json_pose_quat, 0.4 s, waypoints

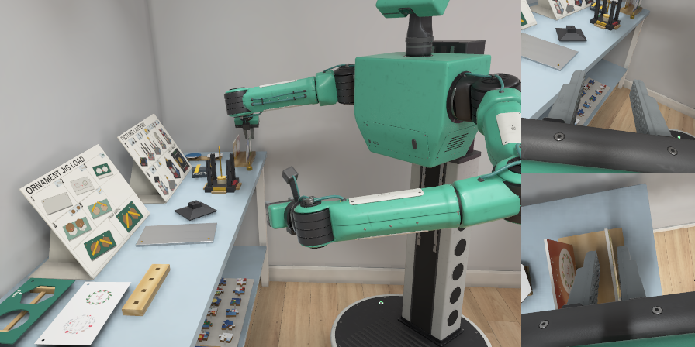R 67 -926 113, -32 -37 -87, -75 66 0, 19. L 609 60 231, -30 -93 -20, -95 31 1, 47. Base. Camera 1156 821 637, -52 -79 -33, -83 56 -5
{"right": {"position": [0.067, -0.926, 0.113], "rotation": [0.228, 0.401, -0.881, 0.106], "gripper": 0.019}, "left": {"position": [0.609, 0.060, 0.231], "rotation": [0.513, 0.457, -0.625, 0.371], "gripper": 0.047}, "base": [0.000, 0.000, 0.000]}

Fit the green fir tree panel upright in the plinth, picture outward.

{"right": {"position": [0.067, -0.926, 0.097], "rotation": [0.228, 0.401, -0.881, 0.107]}, "left": {"position": [0.609, 0.061, 0.231], "rotation": [0.511, 0.459, -0.625, 0.371]}}
